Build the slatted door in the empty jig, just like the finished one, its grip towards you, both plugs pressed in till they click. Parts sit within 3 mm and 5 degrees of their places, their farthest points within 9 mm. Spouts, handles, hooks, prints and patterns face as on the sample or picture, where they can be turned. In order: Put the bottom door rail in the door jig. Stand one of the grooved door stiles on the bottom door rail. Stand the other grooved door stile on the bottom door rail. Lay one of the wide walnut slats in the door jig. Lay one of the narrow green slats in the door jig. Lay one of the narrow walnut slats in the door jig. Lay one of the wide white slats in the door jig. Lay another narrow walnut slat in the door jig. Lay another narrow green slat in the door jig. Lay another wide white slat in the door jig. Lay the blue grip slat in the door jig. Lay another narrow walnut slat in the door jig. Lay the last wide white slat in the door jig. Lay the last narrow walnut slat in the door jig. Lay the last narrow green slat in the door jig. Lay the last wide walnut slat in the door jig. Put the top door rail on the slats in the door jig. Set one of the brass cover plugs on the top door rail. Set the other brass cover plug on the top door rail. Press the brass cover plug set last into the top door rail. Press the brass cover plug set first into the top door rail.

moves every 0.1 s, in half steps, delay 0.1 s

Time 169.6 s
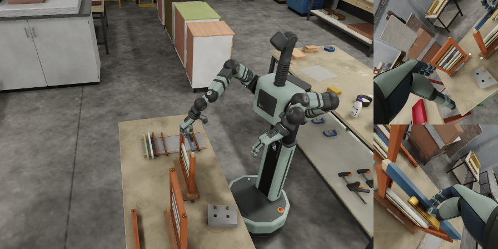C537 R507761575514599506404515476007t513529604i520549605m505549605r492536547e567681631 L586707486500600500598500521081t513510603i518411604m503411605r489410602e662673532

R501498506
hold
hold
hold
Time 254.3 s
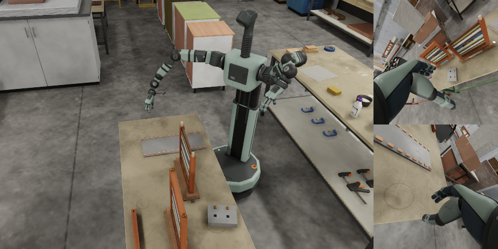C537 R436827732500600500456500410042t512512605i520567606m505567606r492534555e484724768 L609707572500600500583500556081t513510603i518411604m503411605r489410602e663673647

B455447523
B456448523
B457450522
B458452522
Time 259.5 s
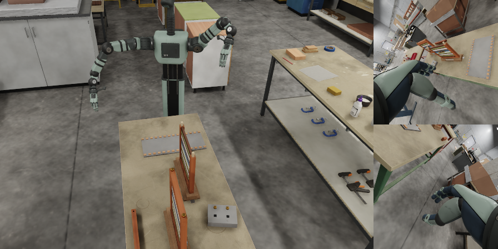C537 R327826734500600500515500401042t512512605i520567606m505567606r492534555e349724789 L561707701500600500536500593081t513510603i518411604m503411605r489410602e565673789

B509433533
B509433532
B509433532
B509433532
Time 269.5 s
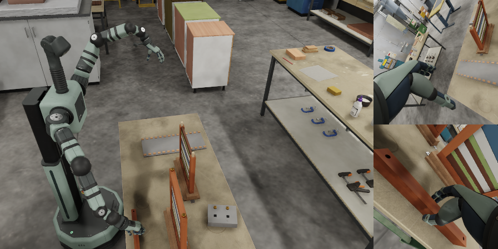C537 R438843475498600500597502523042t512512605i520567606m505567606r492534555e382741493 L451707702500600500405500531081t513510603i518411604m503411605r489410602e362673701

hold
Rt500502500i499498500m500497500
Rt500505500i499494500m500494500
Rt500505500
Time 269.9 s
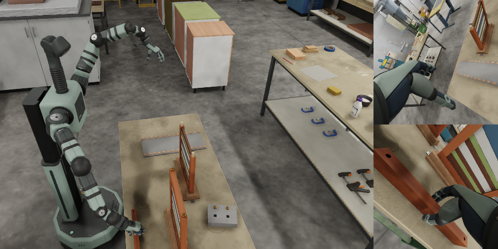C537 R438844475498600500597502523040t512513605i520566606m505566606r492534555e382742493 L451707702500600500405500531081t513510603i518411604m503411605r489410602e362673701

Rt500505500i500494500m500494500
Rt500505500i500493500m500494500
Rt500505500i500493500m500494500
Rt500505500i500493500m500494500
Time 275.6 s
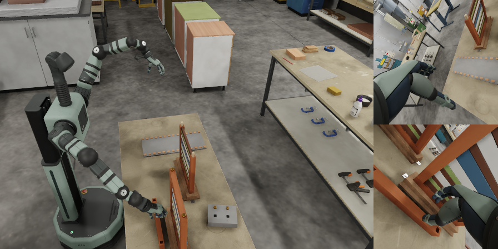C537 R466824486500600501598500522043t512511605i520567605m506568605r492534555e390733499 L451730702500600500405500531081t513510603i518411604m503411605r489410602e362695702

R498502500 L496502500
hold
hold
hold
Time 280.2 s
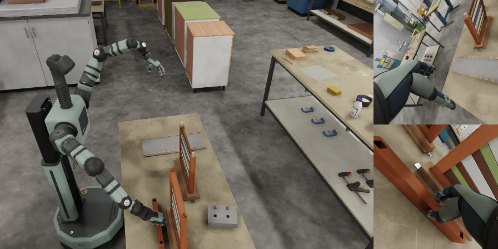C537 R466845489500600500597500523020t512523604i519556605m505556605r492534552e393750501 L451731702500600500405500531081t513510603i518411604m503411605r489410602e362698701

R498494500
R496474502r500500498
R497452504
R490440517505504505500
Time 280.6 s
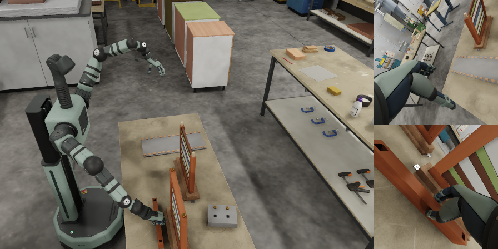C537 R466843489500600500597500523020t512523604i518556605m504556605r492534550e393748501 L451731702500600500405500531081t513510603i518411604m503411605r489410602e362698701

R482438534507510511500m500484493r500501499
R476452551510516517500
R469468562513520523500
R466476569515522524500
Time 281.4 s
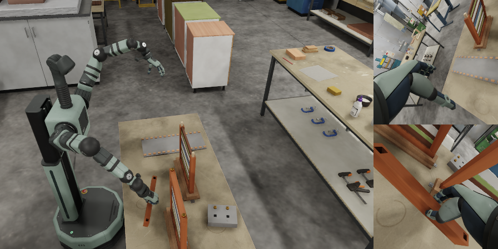C537 R453825513473594520596528499020t512523604i518556605m504556605r492535547e391723507 L451731702500600500405500531081t513510603i518411604m503411605r489410602e362698701

R464476569517522526500e497482508
R468478564517522526500
R469480560519522524500
R470482554519522524500
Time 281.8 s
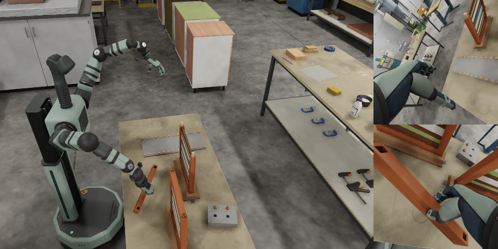C537 R446821526461586534589544489020t512523604i518556605m504556605r492536547e390718509 L451731703500600500405500531081t513510603i518411604m503411605r489410602e362698701

R472484550519520524500
R473486546521520524500
R475488541523520521500
R476490537525520521500
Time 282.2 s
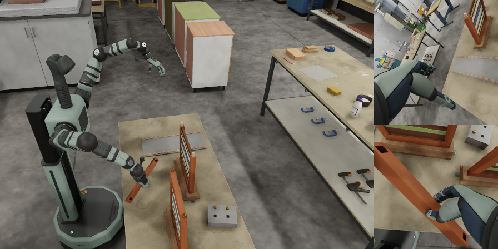C537 R439817539453570555575564482020t512523604i518556605m504556605r492536547e389717508 L451731703500600500405500531081t513510603i518411604m503411605r489410602e362698701

R478492533525520521500
R481494527525520519500
R483496522527518519500t503534484r500501499
R484498518528518517500
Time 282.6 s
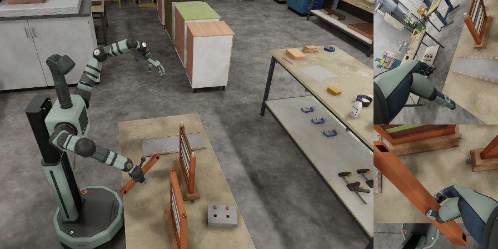C537 R434815547454550573560578485020t512523604i518556605m504556605r492536547e387721503 L451731703500600500405500531081t513510603i518411604m503411605r489410602e362698701

R486500514528518517500
R487500510528518517500
R489502507528518515500
R489502507528518515500
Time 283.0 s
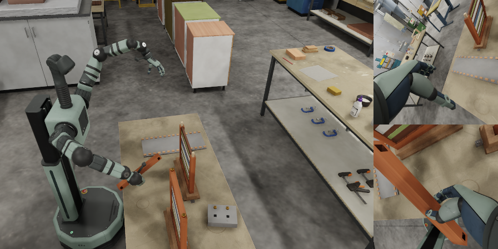C537 R432814550460527587547588495020t512523604i518556605m504556605r492537546e384730497 L451731702500600500405500531081t513510603i518411604m503411605r489410602e362698701

R491502507528518515500
R491502507530518514500
R489504507530520514500
R489504507528520515500
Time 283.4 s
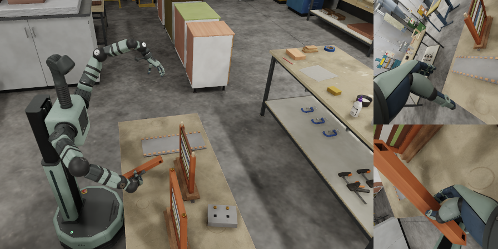C537 R431814553471502596536593509020t512523604i518556605m504556605r492537546e380740491 L451731702500600500405500531081t513510603i518411604m503411605r489410602e362698701

R489502507528518515500
R487502510528518515500
R487504510528518515500
R489504509528516513500
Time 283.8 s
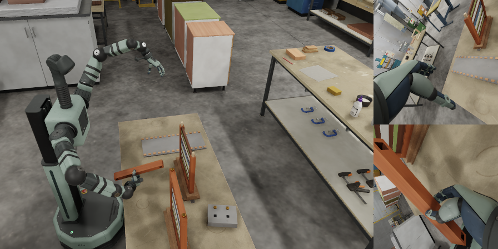C537 R429815554484482597528594522020t512523604i518556605m504556605r492537546e375749487 L451731702500600500405500531081t513510603i518411604m503411605r489410602e362698701

R489502509526516513500
R491500507519512510500
R493500505513508506500
R497498504506504503500
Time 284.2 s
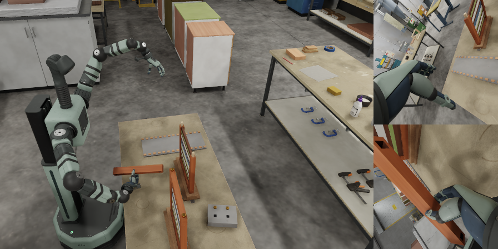C537 R428815556498463593521591536020t512523604i518556605m504556605r492537546e372757485 L451731702500600500405500531081t513510603i518411604m503411605r489410602e362698701

R498498502502502500500
hold
Rt502533484
hold
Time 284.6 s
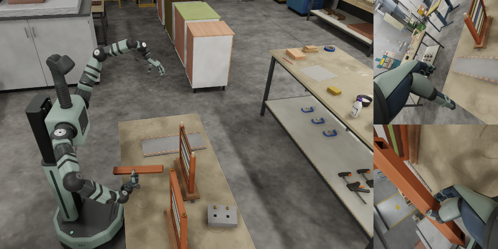C537 R428815556501461592521590538020t512523604i518556605m504556605r492537546e372759485 L451731702500600500405500531081t513510603i518411604m503411605r489410602e362698701

hold
hold
hold
Li501500500r500507501
Lm501500500r500532497
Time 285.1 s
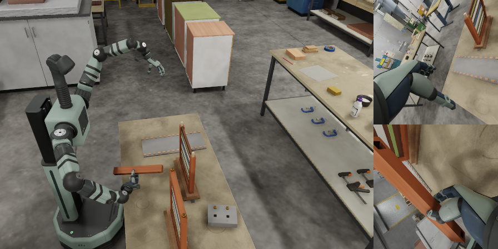C537 R428815556501461592521590538020t510524604i518556605m504556605r492537546e372759485 L451731702500600500405500531081t513510603i518411604m503411605r489410602e362698701

Li502500500m502500500r501553476
Lr502547460
Lr501524458
hold
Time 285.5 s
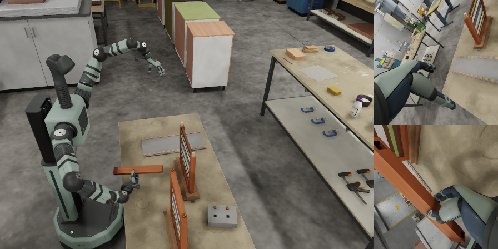C537 R428815556501461592521590538020t510524604i518556605m504556605r492537546e372759485 L451731702500600500405500531081t513510603i519411604m505411605r491461582e362698701

Lr501499491
Lr501500497
L497502494498504498500t500497501i500506501m500503500
L498508484494508497500t500493501i500510501m500507500
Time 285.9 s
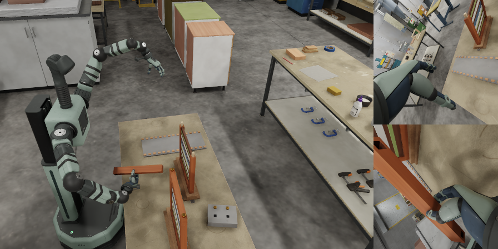C537 R428815556501461592521590538020t510524604i518556605m504556605r492537546e372759485 L451731702500600500405500531081t513511603i520411604m505411605r492466557e362698701

L499518472489516495500t500490501i500512501m500510500
Rt505533484m500483492 L497524460485522492500t500489500i500511500m500511500
L498530452481526490500t500489500i500510500m500511500
L498532448480528488500t500489500i500504500m500511500
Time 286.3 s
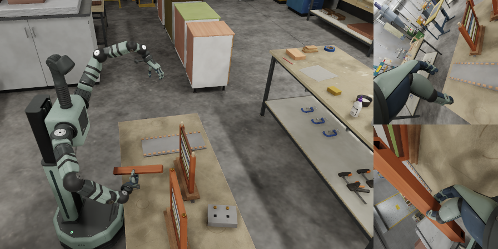C537 R428815556501461592521590538020t511524604i518556605m504556605r492537546e372759485 L451735696504600492409507541066t513501605i520424606m505420605r492466556e360702707

L500532448480530488500t500494500i500504500m500505500
L500530448481528490500t500495500i500503500m500505500
L499532446479528491500t500494500r500500499
L499530446478528489500t501478497i499510499m500511498r500500498
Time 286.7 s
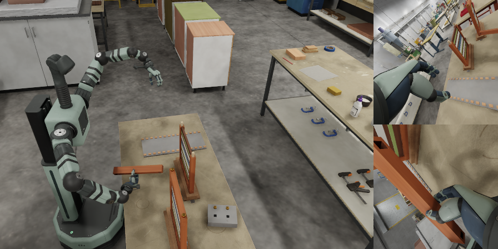C537 R428815557501461592521590538020t511524604i518556605m504556605r492537546e372759485 L452742684509597477421521558049t513491604i520431606m505430605r492466556e360711714

L499532446478530489500t500499500i500501500m500501500r499500500
L500532448481530490500
L500532448481528490500m500496501r500500501
L500532448478528489500
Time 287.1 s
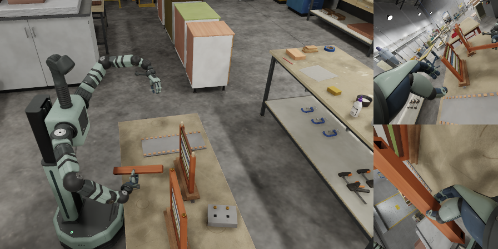C537 R428815557501461592521590538020t511524604i518556605m504556605r492537546e372759485 L453748673509592462436535568033t513481604i519435605m505435605r492466555e364720718

L499534446478528489500
L499534444480528488500
L497536440480528488500
L494538436478528489500
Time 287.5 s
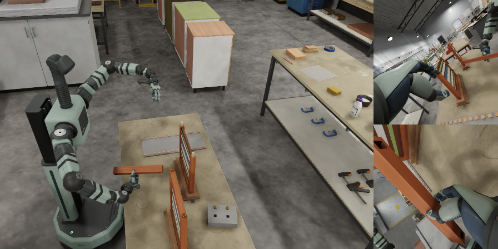C537 R428815557501461592521590538020t511524604i518556605m504556605r492537546e372759485 L453756659506584445458552574043t513488604i520433606m505433605r492466556e371729718

L491542429478526489500
L488548421478526487500
L484550417478524485500
L481550414478520487500
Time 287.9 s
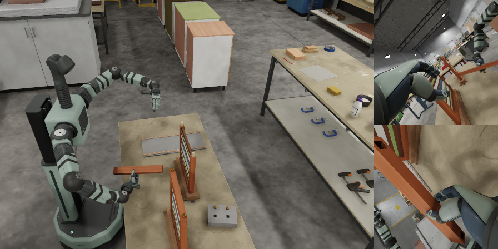C537 R428815557501461592521590538020t511524604i518556605m504556605r492537546e372759485 L453764645502575434476565572043t513488604i520433606m505433605r492466556e380739714

L477550412480518486500
L475552410482516486500e537562461
L473552413482512486500e536558461
L471552415482510488500e534552451
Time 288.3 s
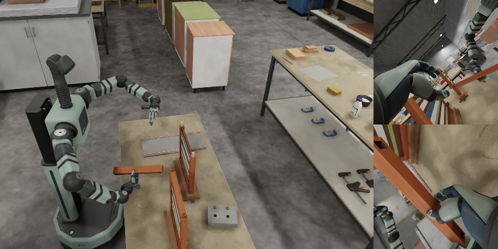C537 R428815556501461592521590538020t511524604i518556605m504556605r492537546e371759485 L449776625498564423495577564043t513488604i520433606m505433605r492466556e389752707

L469552413484510488500e532552452
L469552413486508488500
L467550415484506488500
L467550413484506488500
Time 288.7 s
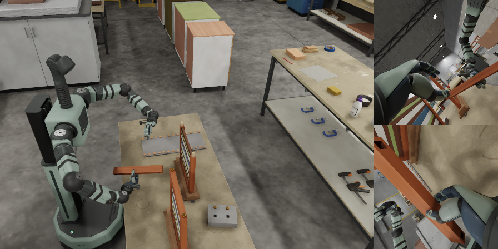C537 R428815556501461592521590538020t511524604i518556605m504556605r492537546e371759485 L443789602498553416509584553043t513488604i520433606m505433605r492466556e396763697

L470548417486506488500
L470550419486506488500
L472546423487506492500
L479538428491504493500
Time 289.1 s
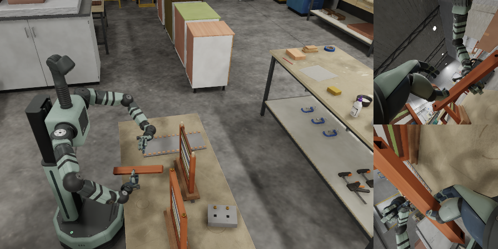C537 R428815556501461592521590538020t511524604i518556605m504556605r492537546e371759485 L438798585498545411518588544043t513488604i520433606m505433605r492466556e400775682

L487528441495502495500
L490520455
L495512472
hold
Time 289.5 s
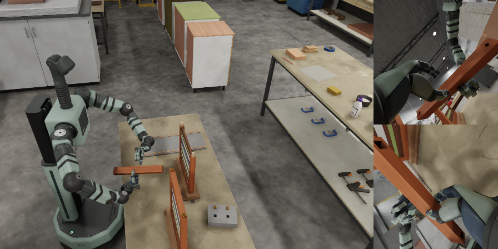C537 R428815556501461592521590538020t511524604i518556605m504556605r492537546e371759485 L434807569497540408524589538043t513488604i520433606m505433605r492466556e401783668

hold
hold
hold
hold
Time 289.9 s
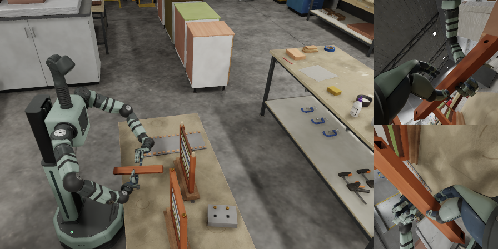C537 R428815556501461592521590538020t511524604i518556605m504556605r492537546e371759485 L434808568497540408523589538043t513488604i520433606m505433605r492466556e401784667

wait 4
L497500494500498500500
L496502482
L495506476498498500500
L495508478
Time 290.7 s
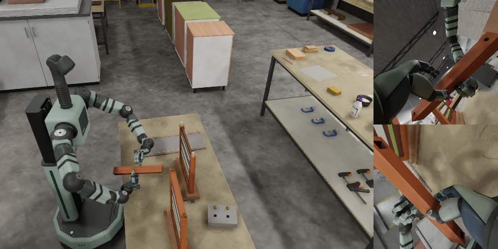C537 R428815556501461592521590538020t511524604i518556605m504556605r492537546e371759485 L434808565498540408523589538043t513488604i520433606m505433605r492466556e401784665

L496508480
L498506482
L497502488
hold
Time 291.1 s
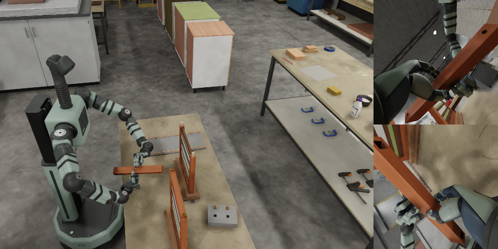C537 R428815556501461592521590538020t511524604i518556605m504556605r492537546e371759485 L434810560499539408523590538043t513488604i520433606m505433605r492466556e400786660

hold
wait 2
L498500502500500498500
L498500500502500498500t500498500i500502500m500502500
Lt500494500i500505500m500505500
